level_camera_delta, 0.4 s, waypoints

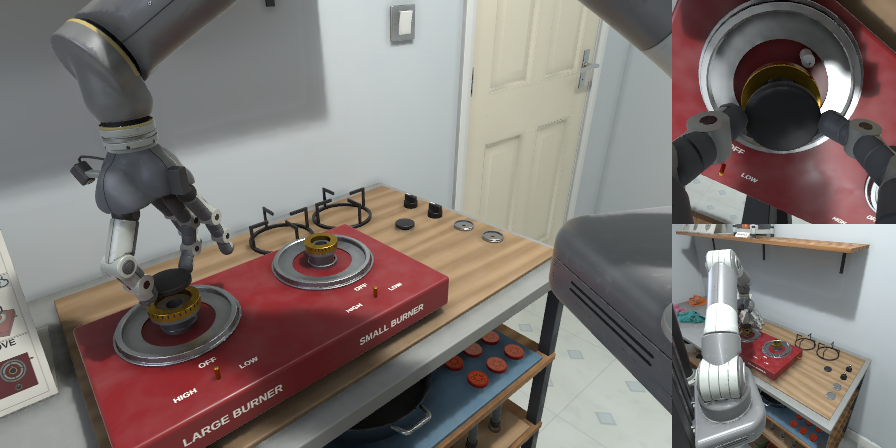R -246 306 513, 0 100 0, 36 0 93, 53, tips 0 -40 176, 30 97 176, 0 36 177, -30 95 177. Base. Camera 1289, -3 43 90, 100 6 0

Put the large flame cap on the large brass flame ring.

R500504499500500501485t500511498i500500500m500485497r500500500 B500500500
